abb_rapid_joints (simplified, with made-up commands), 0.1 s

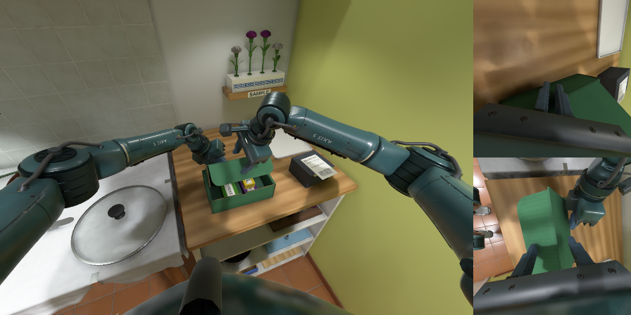R joints 68 34 -66 105 -114 83 -42, 506 -79 183, 30 27 -91, 91 22 36, 61. L joints 79 7 -101 46 -64 47 19, 619 -32 65, 16 -53 -83, -19 -84 50, 13. Torso joints 394. Base. Head -8 42. Camera 112 -11 549, 74 -10 -66, -14 -99 0
T_ROB_R: MoveAbsJ [68.4,34.5,-65.8,104.5,-113.5,82.8,-42.1], v10, fine, tool0;
T_ROB_R: g_MoveTo 60.6;
T_ROB_L: MoveAbsJ [78.8,6.9,-101.4,45.7,-64.5,47.2,18.5], v10, fine, tool0;
T_ROB_L: g_MoveTo 12.8;
Set_torso [393.8];
Set_base [0.0,0.0,0.0];
Set_head [-7.9,41.6];

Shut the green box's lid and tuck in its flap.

T_ROB_R: MoveAbsJ [68.2,34.5,-65.8,104.3,-113.8,82.4,-42.2], v10, fine, tool0;
T_ROB_R: g_MoveTo 60.4;
T_ROB_L: MoveAbsJ [78.9,7.0,-101.4,46.0,-64.6,47.0,18.7], v20, fine, tool0;
Set_base [0.0,-0.2,0.0];
